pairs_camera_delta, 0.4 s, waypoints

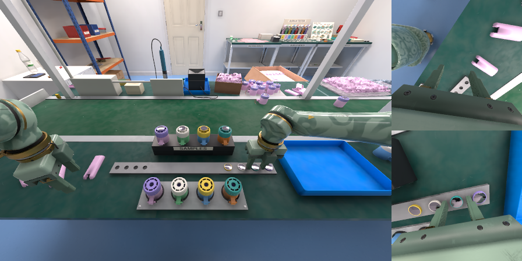R 229 134 497, 0 75 66, 100 0 1, 43. L -358 136 375, 0 74 67, -42 -61 67, 60. Base. Head 0 42. Camera 457, 0 -74 -67

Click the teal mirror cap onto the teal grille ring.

R: position x=+0 y=+0 z=-1 grip=-43 | L: position x=+0 y=+0 z=+0 | base forward=+0 left=+0 turn_left=+0.0 | head pan=+0.1 tilt=+0.0
